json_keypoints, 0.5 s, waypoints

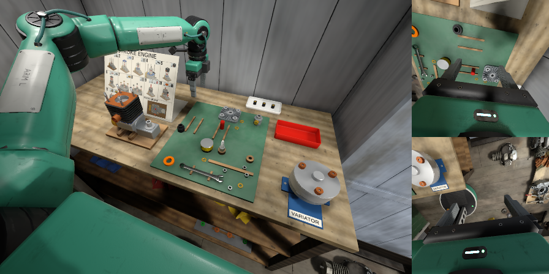R 398 -424 253, 0 0 -100, 0 -100 0, 110. L 696 290 188, 0 0 -100, 100 1 0, 87. Base. Head 22 46. Camera 129 29 548, 64 26 -73, 37 -93 0
{"right": {"points": [397.9, -423.7, 373.3, 397.8, -358.6, 253.4, 397.7, -488.6, 253.3]}, "left": {"points": [695.5, 289.7, 307.6, 749.1, 290.0, 187.7, 642.4, 289.3, 187.5]}, "base": [0.0, 0.0, 0.000], "head": [0.381, 0.810]}

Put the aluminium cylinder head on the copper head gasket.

{"right": {"points": [397.5, -424.3, 373.2, 397.5, -359.2, 253.2, 397.4, -489.2, 253.1]}, "left": {"points": [780.8, 164.8, 201.8, 845.9, 165.0, 81.9, 716.2, 164.3, 81.7]}, "head": [0.379, 0.810]}
